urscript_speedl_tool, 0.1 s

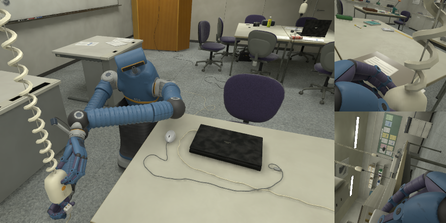R -386 779 557, 73 -50 -46, -47 12 -88, 14, tips 16 21 144, 16 63 143, 7 37 66, -9 36 58. L -384 610 567, -46 58 -68, -83 1 56, 54, tips 15 -10 146, 23 -79 142, 6 -80 142, -10 -76 137. Camera 1525, 1 51 86, 100 -1 0

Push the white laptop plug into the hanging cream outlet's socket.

speedl(in_tool([0.000, 0.000, 0.000, 0.00, 0.00, 0.00]), a=5) # right
rq_move(255) # right
set_thumb([0.000, 0.000, 0.000]) # right
set_index([0.000, 0.000, 0.000]) # right
set_middle([0.000, 0.000, 0.000]) # right
set_ring([0.000, 0.000, 0.000]) # right
speedl(in_tool([0.000, 0.000, 0.000, 0.00, 0.00, 0.00]), a=5) # left
rq_move(169) # left
set_thumb([0.000, 0.000, 0.000]) # left
set_index([0.000, 0.000, 0.000]) # left
set_middle([0.000, 0.000, 0.000]) # left
set_ring([0.000, 0.000, 0.000]) # left
